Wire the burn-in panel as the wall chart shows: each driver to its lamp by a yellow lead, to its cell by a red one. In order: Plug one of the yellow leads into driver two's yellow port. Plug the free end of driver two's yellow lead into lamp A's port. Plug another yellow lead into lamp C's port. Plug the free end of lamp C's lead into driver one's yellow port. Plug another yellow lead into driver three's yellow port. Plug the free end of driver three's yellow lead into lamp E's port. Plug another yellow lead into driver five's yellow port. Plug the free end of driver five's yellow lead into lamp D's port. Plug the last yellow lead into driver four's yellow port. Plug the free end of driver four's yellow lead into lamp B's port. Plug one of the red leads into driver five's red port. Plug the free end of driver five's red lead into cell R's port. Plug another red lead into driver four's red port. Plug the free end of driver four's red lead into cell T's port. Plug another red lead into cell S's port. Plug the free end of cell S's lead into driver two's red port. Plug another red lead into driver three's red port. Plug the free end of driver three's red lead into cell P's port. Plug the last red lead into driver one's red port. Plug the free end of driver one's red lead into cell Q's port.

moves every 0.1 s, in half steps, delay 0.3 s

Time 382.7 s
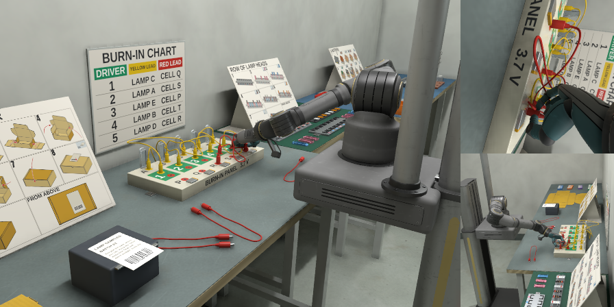C519 R514613602502559581400496506004t514527590i516550591m505537558e609549573

R500496498i499502500
R500488494i499501500
R499474488i499500500
R497456482i499499500e506474498
R497442478i499498500e506468496
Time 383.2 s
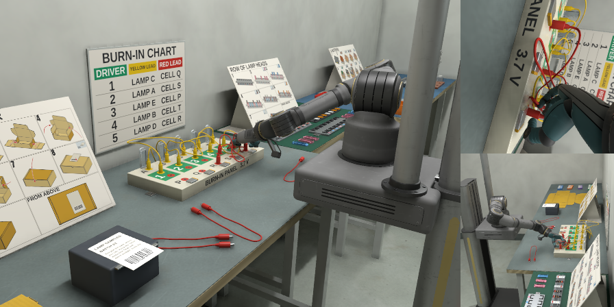C519 R514613602502559581400496506014t514522591i514559591m505537563e609549573

R497428480i500498500e512456493
R499424486i500498500e508450490
R500422494e509448488
R500430498i500499500e511454487
R500444500
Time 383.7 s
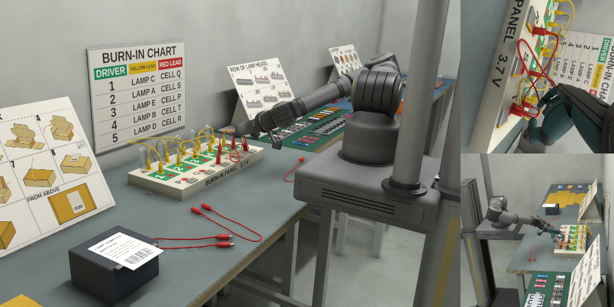C519 R514603598502559581400496506013t514522590i514558591m505537563e610543572

R498464500
R498482502
hold
hold
R500500500
